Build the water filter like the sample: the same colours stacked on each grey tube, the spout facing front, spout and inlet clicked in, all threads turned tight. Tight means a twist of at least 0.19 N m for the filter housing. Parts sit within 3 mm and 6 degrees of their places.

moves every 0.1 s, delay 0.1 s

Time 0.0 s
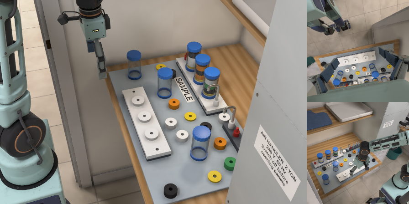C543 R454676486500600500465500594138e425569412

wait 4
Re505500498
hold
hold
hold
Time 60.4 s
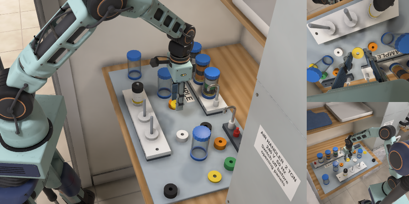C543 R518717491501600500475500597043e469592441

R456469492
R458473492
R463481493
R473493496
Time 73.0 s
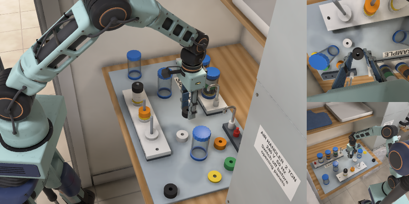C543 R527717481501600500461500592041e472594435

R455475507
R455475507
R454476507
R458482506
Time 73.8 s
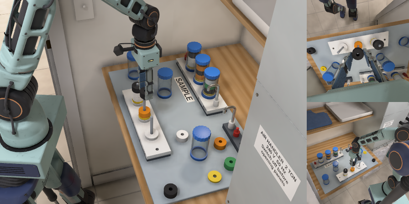C543 R492701485501600500461500592041e445575435

hold
hold
hold
R501505500
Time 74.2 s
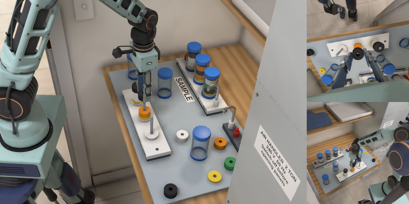C543 R491703485500600500461500592041e446576436

R501514500
R500530500
R500540500
R500530500
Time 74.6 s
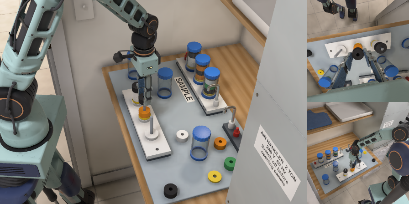C543 R491710485500600500461500592041e451578437

R500513500
hold
hold
hold
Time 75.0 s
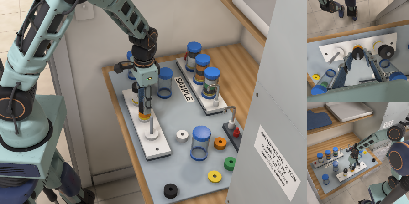C543 R491718485500600500461500592041e456582439

R500500500500500500510
R500501500500500500508
hold
hold
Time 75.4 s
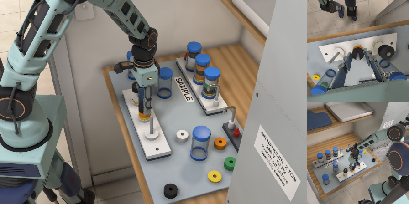C543 R491718485500600500461500592048e456582439

R500499500500500500509
R500495500
R501489500
R510483500500499500500
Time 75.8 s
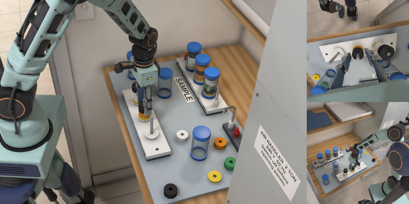C543 R491717485500600500461500592058e455581439

R524480499500498500500e503501490
R537486494500497500500
R546496489500497500500
R549504486500497500500
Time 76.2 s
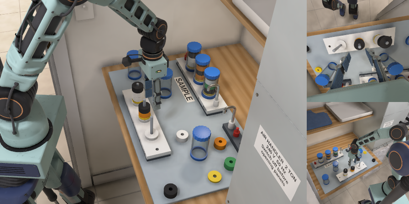C543 R501710484500600500458500591058e456582435

R550508485500497500500
R548509483500498500500
R548509483500498499500
R547510483500498499500
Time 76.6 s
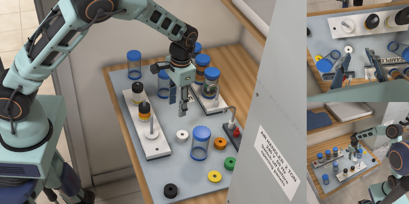C543 R522713478499600500455499589058e468590432

R546511481500497499500
R545513478500497499500
R542514476500498499500e522528489
R538517475500498499500e521529488
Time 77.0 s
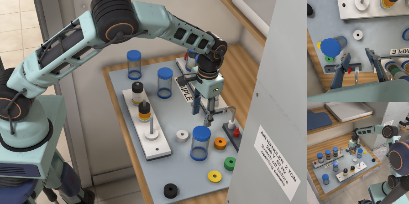C543 R542718470499600500451499587058e479602429

R533520476500497499500
R523520484
R511518492500499499500
R503512497
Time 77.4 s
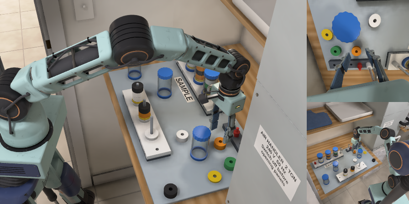C543 R556726460499600501448499586058e487614425

hold
hold
R500499501
hold
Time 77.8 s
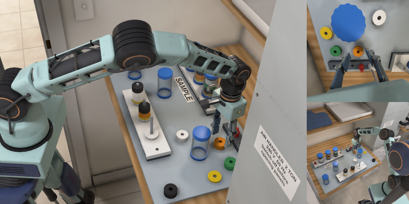C543 R557729459500600501448499585058e488616425

hold
R500500501
hold
hold
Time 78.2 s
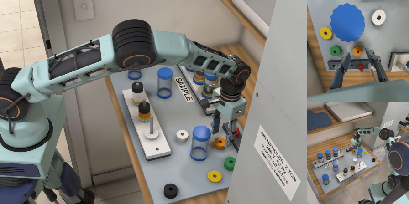C543 R557729460500600501448499585058e488616425

R500502500
R500512500
R500521500
R500517500
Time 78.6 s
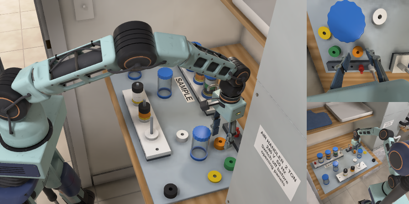C543 R557732460500600501448499585058e489617425

R500507500
R500501500
hold
R500501500500500500479
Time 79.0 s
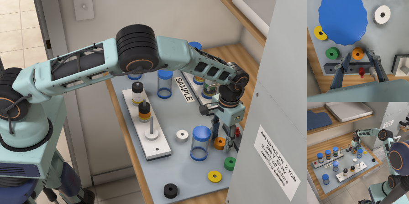C543 R557735460500600501448499585058e490619426

hold
hold
hold
hold
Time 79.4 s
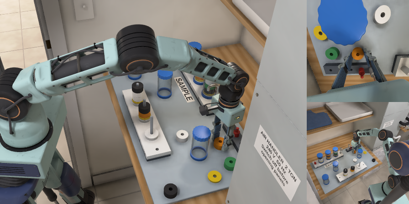C543 R557736460500600501448499585041e490619426

hold
R500498500
R499493501
R497485502
R487477508
R476472516
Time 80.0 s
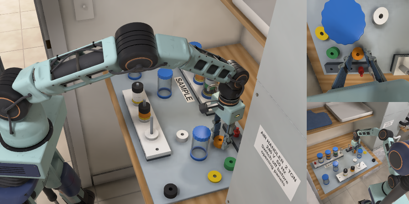C543 R557732460500600501448499585041e489617426

R466472521
R460474523
R458477522
R456477520e475471504
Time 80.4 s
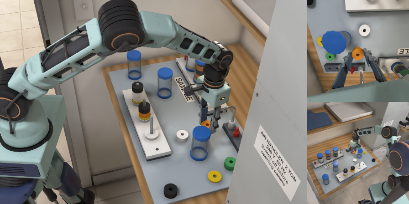C543 R543721468501600501448500585041e480603428

R455478518e473472502
R454478515e471473503
R453479515e470474504
R454479515
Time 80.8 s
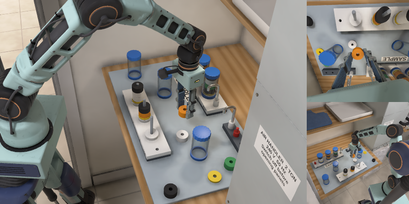C543 R523711476501600501448500585041e467590430

R453480515
R453481515
R457485514
R463492512
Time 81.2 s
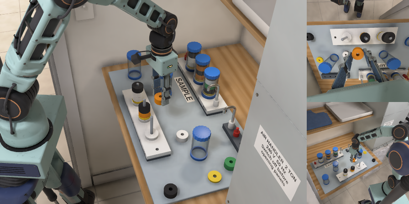C543 R503702482501600500448500585041e452579432

R475502508
R488509504
R497508501
hold
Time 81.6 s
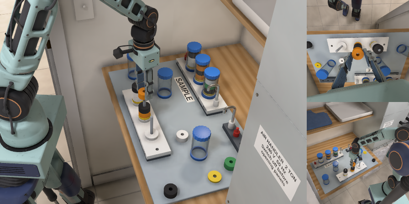C543 R491702485500600500448500585041e446576434

R500500500
hold
hold
hold
hold
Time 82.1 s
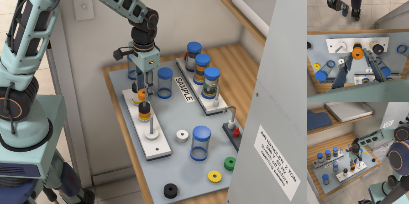C543 R491703485500600500448500585041e447576434

R500501499
hold
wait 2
R501505500
R501512501
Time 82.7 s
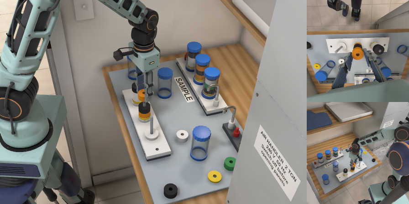C543 R491703485500600500448500585041e447576434

R501519501
R500522500
R500516500
R500508499
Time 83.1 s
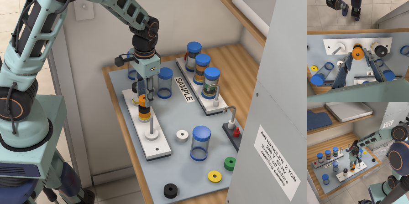C543 R492710485500600500448499585041e452579436

R500502500
hold
hold
R500501500500500500510
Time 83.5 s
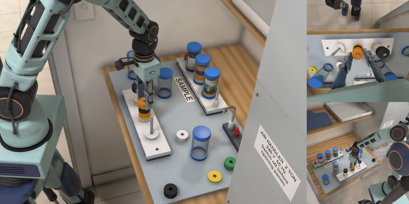C543 R492712485500600500448500585041e454580436

R500501500500500500508
hold
hold
R500495500500500500511
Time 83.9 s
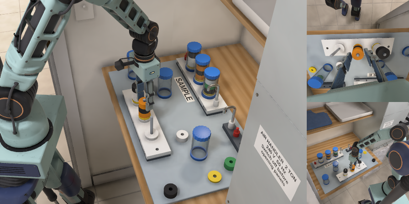C543 R492713485500600500448500585049e454580436

R500488500
R505481494
R513476482
R521481470
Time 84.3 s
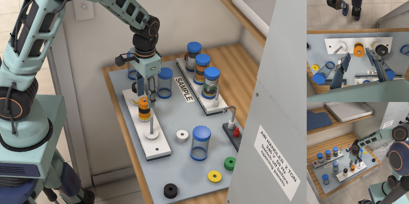C543 R493707483500600500448500585060e451578435

R527493461
R530505457e511506480
R530513455e516509479
R529515457e517511481
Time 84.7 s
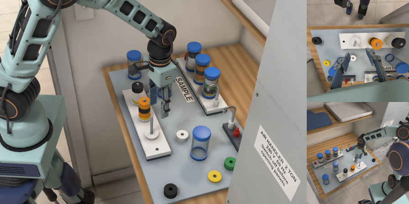C543 R505705467499600501448499585060e450578427

R529515458e517512481
R530515458
R530515458
R530516459499500499500
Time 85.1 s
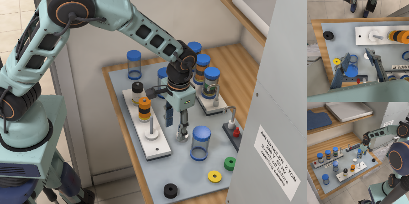C543 R518712448499600501448499585060e458583418

R532516460
R535517463
R538518467
R540521476
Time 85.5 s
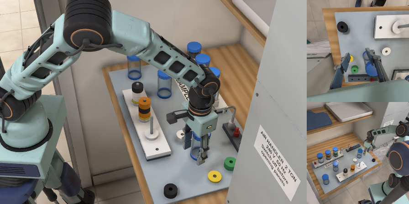C543 R533719432499600501448499585060e467592410

R541523486
R533523495
R518519499
R507512501
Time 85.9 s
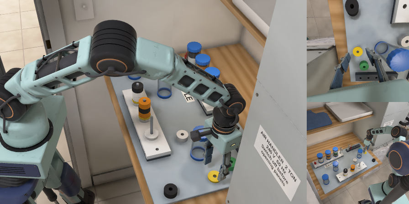C543 R548729426499600501448499585060e479606407

R502505502
hold
hold
hold
